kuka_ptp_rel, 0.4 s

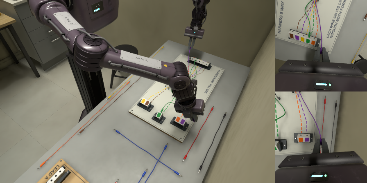R joints 77 17 -100 53 -48 -2 25, 676 -73 108, 32 24 -92, 92 15 36, 6. L joints 86 75 -111 88 -60 9 27, 440 434 108, 4 -17 -98, -97 -22 0, 6. Torso joints 827. Base. Camera 735 -578 772, -39 55 -74, 82 57 -1

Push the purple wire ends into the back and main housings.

R: PTP_REL {A1 -1.54, A2 -3.43, A3 1.74, A4 -7.43, A5 -2.93, A6 11.55, A7 3.83}
R: GRIP(0.0)
L: PTP_REL {A1 -1.96, A2 -11.21, A3 -0.84, A4 -15.10, A5 3.22, A6 15.29, A7 -7.11}
L: GRIP(0.0)
SET_torso({t1 0.9})
